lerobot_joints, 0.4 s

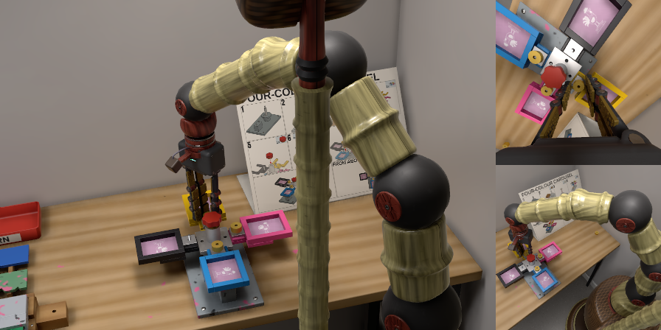R joints -35 10 26 87 0 57 81, 501 332 105, -1 -1 -100, 72 70 -1, 32. Torso joints 121. Camera -799 341 1059, 84 -7 -54, -11 -99 -5
{"j1.pos": -35.1, "j2.pos": 10.2, "j3.pos": 25.9, "j4.pos": 87.2, "j5.pos": 0.1, "j6.pos": 57.1, "j7.pos": 80.8, "grip.pos": 24, "t1.pos": 120.6}

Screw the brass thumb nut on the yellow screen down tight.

{"j1.pos": -35.0, "j2.pos": 10.1, "j3.pos": 25.9, "j4.pos": 87.2, "j5.pos": 0.0, "j6.pos": 57.1, "j7.pos": 26.1, "grip.pos": 24, "t1.pos": 120.6}
